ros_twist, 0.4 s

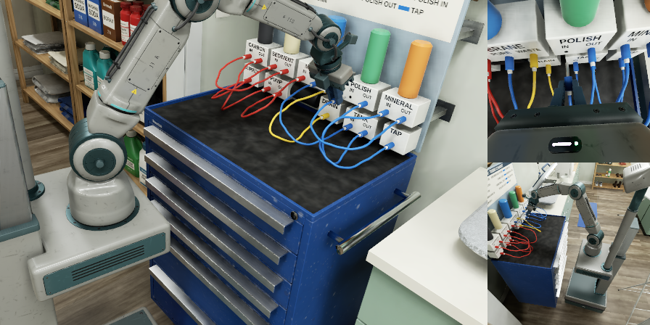R 698 -87 135, 50 6 -86, 11 -99 -1, 14. Base. Camera -207 -839 588, 54 67 -51, 81 -58 8

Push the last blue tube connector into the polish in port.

twist: {linear: {x: 0.054, y: 0.007, z: -0.011}, angular: {x: -0.02, y: 0.01, z: 0.00}}
gripper: {position: 0.000}
cmd_vel: {linear: {x: 0.000, y: 0.000}, angular: {z: 0.000}}
